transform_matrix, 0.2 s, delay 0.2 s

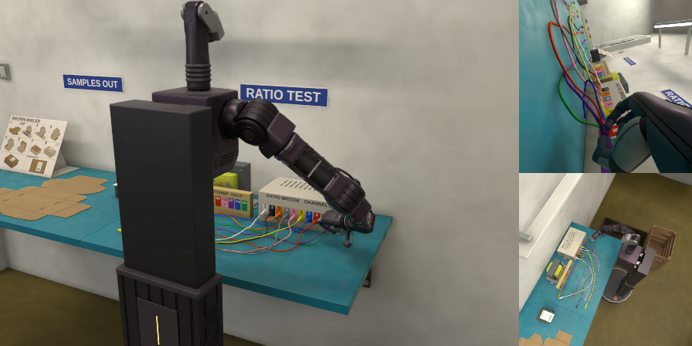R 504 -207 48, 59 36 -72, -3 91 42, 1, tips 15 30 90, 16 50 91, 6 38 53, -9 36 47, -18 35 43. Base. Camera -935 -717 724, 84 46 -30, 48 -88 0
matrix: -0.806 -0.032 0.591 0.504 0.226 0.906 0.358 -0.207 -0.547 0.422 -0.723 0.048; gripper: 0.001; thumb: 0.015 0.030 0.090; index: 0.016 0.050 0.091; middle: 0.006 0.038 0.053; ring: -0.009 0.036 0.047; little: -0.018 0.035 0.043
base: 0.000 0.000 0.000

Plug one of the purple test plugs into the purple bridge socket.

matrix: -0.816 -0.051 0.576 0.525 0.277 0.840 0.467 -0.201 -0.508 0.541 -0.671 0.043; gripper: 0.000; thumb: 0.015 0.036 0.087; index: 0.016 0.046 0.089; middle: 0.006 0.038 0.052; ring: -0.009 0.037 0.046
